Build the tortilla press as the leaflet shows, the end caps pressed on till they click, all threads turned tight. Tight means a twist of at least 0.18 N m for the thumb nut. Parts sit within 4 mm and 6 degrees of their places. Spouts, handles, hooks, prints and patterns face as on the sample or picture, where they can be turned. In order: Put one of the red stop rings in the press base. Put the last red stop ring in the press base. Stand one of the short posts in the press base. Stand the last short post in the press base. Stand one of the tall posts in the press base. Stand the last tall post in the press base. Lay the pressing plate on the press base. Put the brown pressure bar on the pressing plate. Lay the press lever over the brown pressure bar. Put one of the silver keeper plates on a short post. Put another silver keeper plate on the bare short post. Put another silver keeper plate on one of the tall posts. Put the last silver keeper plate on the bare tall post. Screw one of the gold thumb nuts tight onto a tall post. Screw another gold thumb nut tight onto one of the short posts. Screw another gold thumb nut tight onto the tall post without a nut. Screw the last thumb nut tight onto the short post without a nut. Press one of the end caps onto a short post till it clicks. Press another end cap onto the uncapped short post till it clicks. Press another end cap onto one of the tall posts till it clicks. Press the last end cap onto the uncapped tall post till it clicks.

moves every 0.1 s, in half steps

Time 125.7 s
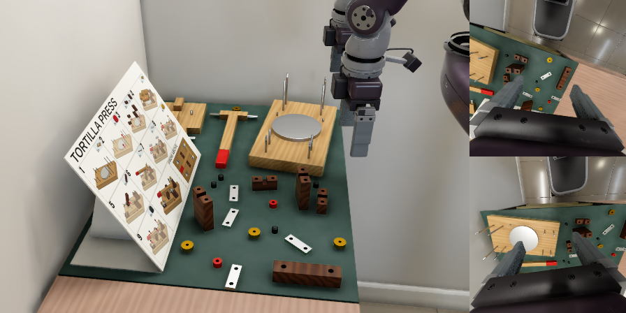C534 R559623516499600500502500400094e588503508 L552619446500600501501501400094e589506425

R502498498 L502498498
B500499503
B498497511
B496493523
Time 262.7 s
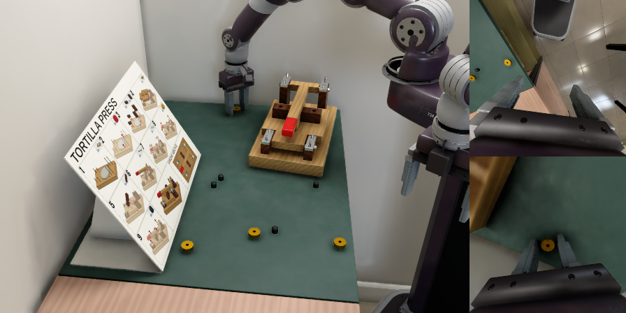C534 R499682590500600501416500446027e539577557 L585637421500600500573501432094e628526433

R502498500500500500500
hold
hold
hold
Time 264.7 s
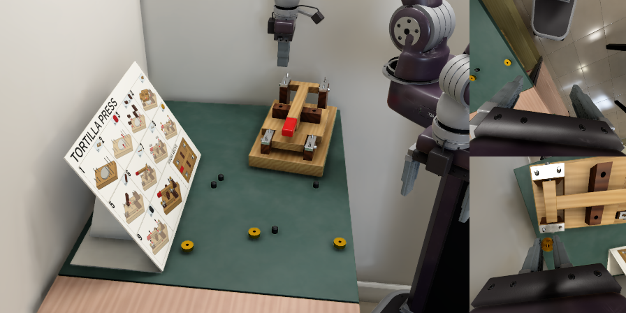C534 R534641583499600501484500401023e565533547 L585637421500600500573501432094e628526433

R521504503500488498500
R508500501
R502498500502498500500
hold
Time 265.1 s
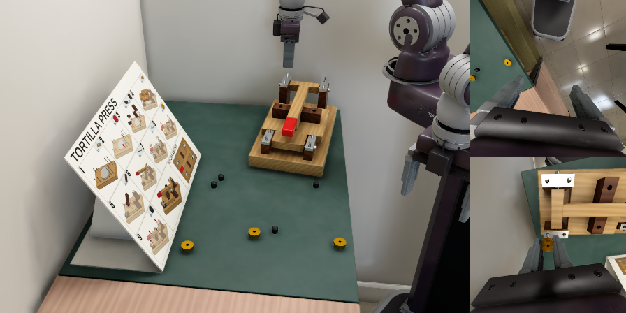C534 R536642584500600501490501400023e566533548 L585637421500600500573501432094e628526433

hold
R502508498
R500518498
R500524500
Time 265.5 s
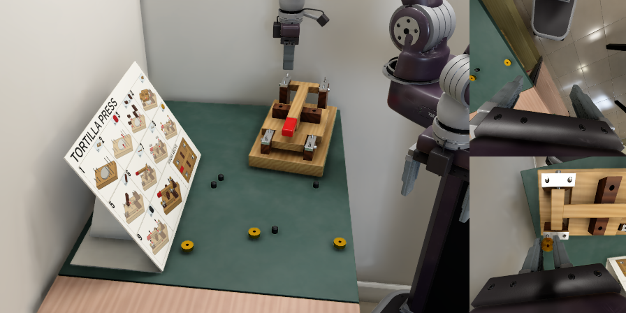C534 R536644584500600501490501400023e565534548 L585637421500600500573501432094e628526433

R500522500500500502500
R502518498
R502514498
R502512500
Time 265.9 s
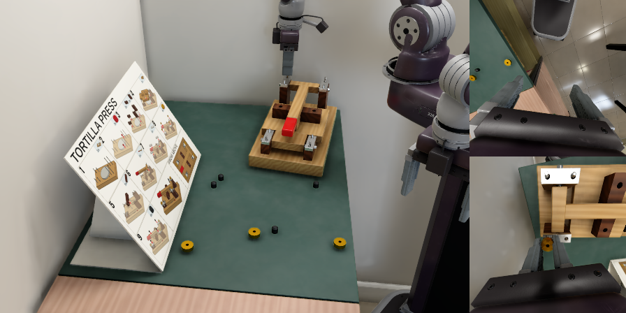C534 R536648584499600501490501400023e564537550 L585637421500600500573501432094e628526433

R502514500
R502508500
R502502498
hold
hold
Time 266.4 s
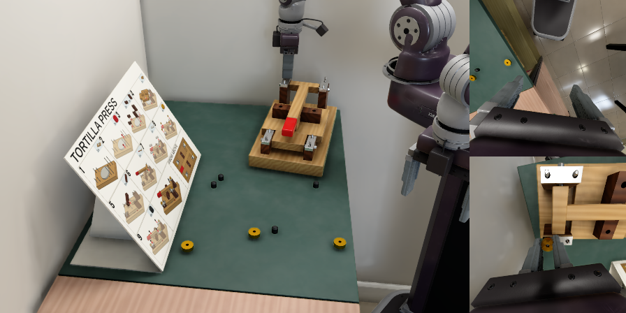C534 R536650584499600501490501400023e563538551 L585637421500600500573501432094e628526433

R502500498500524500500
R502500498500552500500
R502502498500582500500
R502502498500604500500
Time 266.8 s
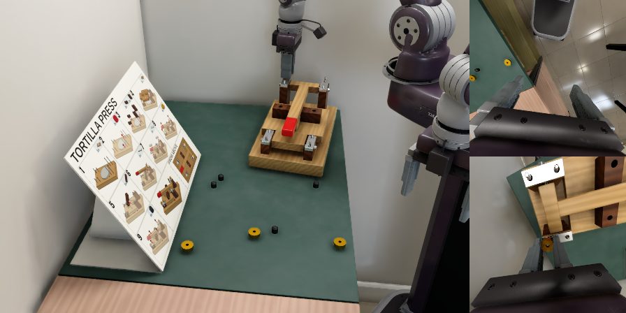C534 R536650584499600501467501406023e563538551 L585637421500600500573501432094e628526433

R502502498500616500500
R502502498498618500500
R502502498498620502500
R502502498500620502500
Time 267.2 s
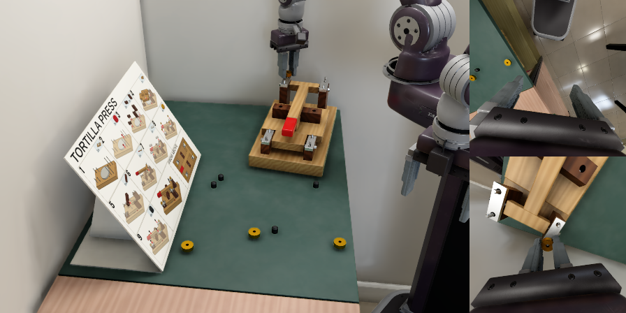C534 R536650584499600501405500469023e563538551 L585637421500600500573501432094e628526433

R502502498498620500500
R502502498498618502500
R502502498500618502500
R502502498500618502500
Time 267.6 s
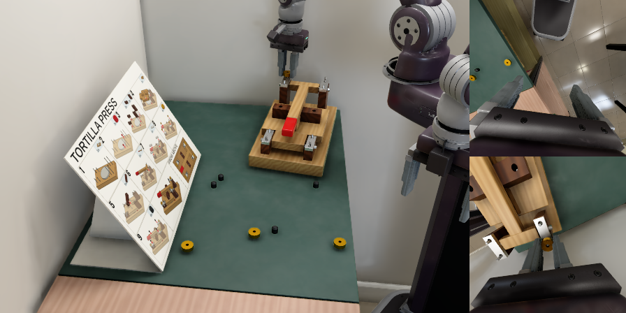C534 R536650584500600501414499551023e563538551 L585637421500600500573501432094e628526433

R502502498500620502500
R502502498500620502500
R502502498500618502500
R502502498500616502500
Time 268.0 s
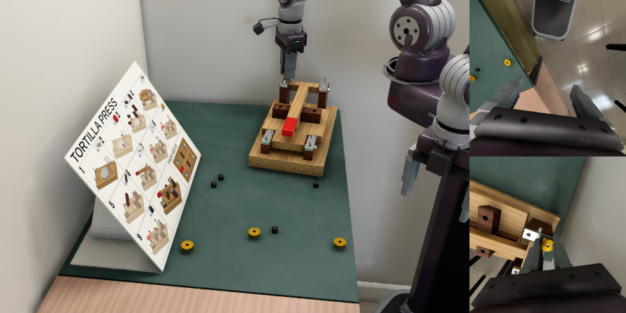C534 R536650584500600501471499596023e563538551 L585637421500600500573501432094e628526433

R502502498500596502500
R502502498500572502510
R502502498500540500509
hold
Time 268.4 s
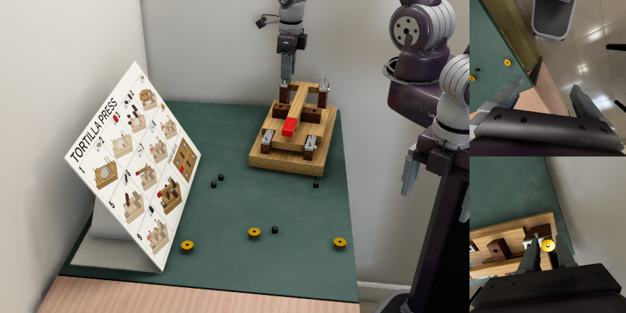C534 R536651584500600501533499594032e563538551 L585637421500600500573501432094e628526433

R500496500500502502500
R500496500500496502500
R502498500500476500500
R502498500500450500500
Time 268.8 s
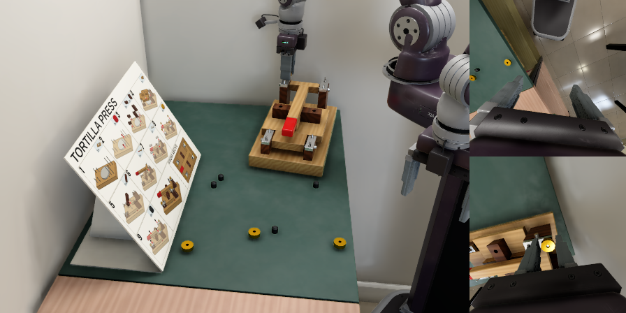C534 R536651584499600501528499596032e563538551 L585637421500600500573501432094e628526433

R502498500500416500500
R502498498500392500500
R502498498500380500500
R502498500500378500500
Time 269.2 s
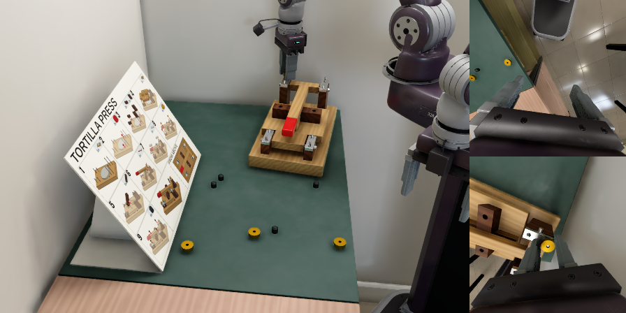C534 R536651584499600501458499591032e563538551 L585637421500600500573501432094e628526433

R502498500502378500500
R502498500500378500500
R502498498500380500500
R500498500500378500500
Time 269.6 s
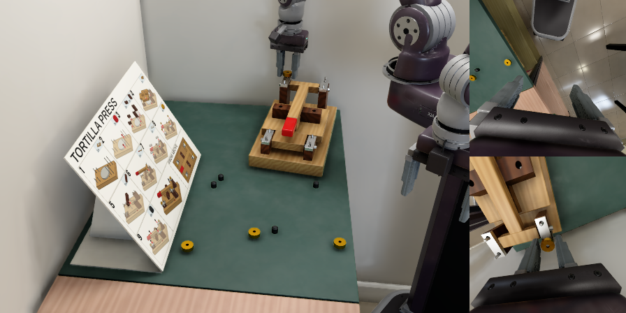C534 R536651584499600501403499526032e563538551 L585637421500600500573501432094e628526433

R500498498500378500500
R502498498500378500500
R502498498500378500500
R502498500502378500500
